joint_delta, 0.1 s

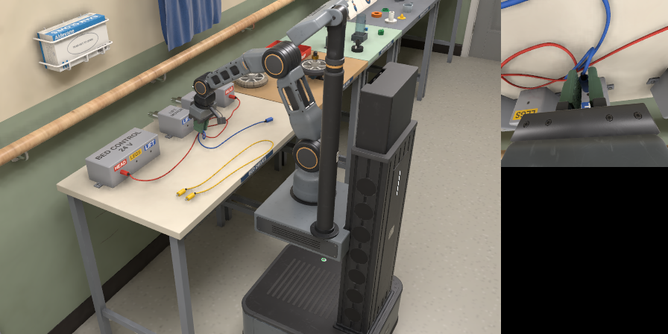R joints 2 17 105 -1 44 2, 536 -18 55, 24 -2 -97, 6 100 0, 15. Torso joints 298. Base. Camera -597 1437 1052, 45 -71 -54, -85 -52 -2

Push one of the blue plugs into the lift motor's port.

R504526468516538457486 B500500500
